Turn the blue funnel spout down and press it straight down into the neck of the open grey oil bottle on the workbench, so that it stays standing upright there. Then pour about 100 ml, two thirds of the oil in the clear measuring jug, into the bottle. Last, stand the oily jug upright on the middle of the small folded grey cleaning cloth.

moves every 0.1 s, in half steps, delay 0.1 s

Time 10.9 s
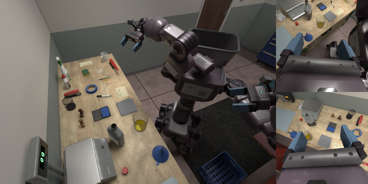C547 R487605444444550434422495563094e561576402 L608612344418549530538508592094e689664317

hold
R501496503 L501494503
R502484505e500488504 L502482505e517474511
R503470508497500501500e503476510 L503466508497500501500e529454520
R505458510e506468511 L505454509e528442526
R502450507e508468507 L502450505e523440524
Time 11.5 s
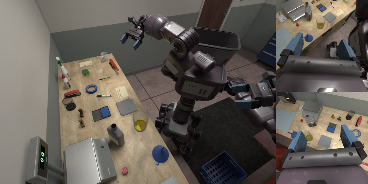C547 R488598446443549434422495563094e562572404 L609605346418549529538509592094e693655321

R497448497e507470503 L497450497e517440522
R498454493e506472500 L498458495e514448520
R501458498e506470500 L499460497e512454518
R500462500e506468502 L501462498e511456517
R499464497e504468501 L499464497e511458515
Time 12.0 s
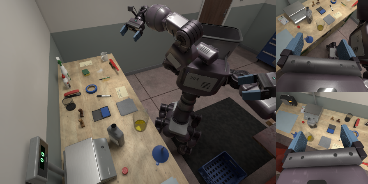C547 R488586445444549434422495563094e564564405 L609593345418549529538509592094e697641326

R498462495e503468499 L498464495e510456513
R498460495e501468498 L500462496e508454512
R499462497e500468496 L501464498e509456510
R499462497503500499500e498468495 L499462497503500499500e508456507
R498462495e496468494 L498462495e508456507
